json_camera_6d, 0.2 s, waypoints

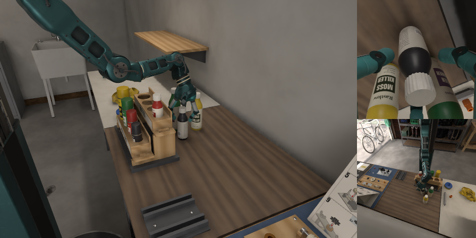R 19 -17 1080, -9 81 57, -80 -40 44, 64, tips 0 -41 152, 35 20 152, -35 20 152. Base. Camera 619, -1 -88 -47
{"arm": {"position": [0.019, -0.017, 1.080], "rotation": [-0.590, 0.419, -0.690, -0.802, -0.401, 0.443], "gripper": 0.064, "thumb": [0.000, -0.041, 0.152], "index": [0.035, 0.020, 0.152], "middle": [-0.035, 0.020, 0.152]}, "base": [0.000, 0.000, 0.000]}

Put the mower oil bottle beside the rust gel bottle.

{"arm": {"position": [0.019, -0.004, 1.087], "rotation": [-0.591, 0.423, -0.687, -0.802, -0.399, 0.444], "gripper": 0.064, "thumb": [0.000, -0.040, 0.152], "index": [0.035, 0.020, 0.152], "middle": [-0.035, 0.020, 0.152]}, "base": [0.000, 0.000, 0.000]}
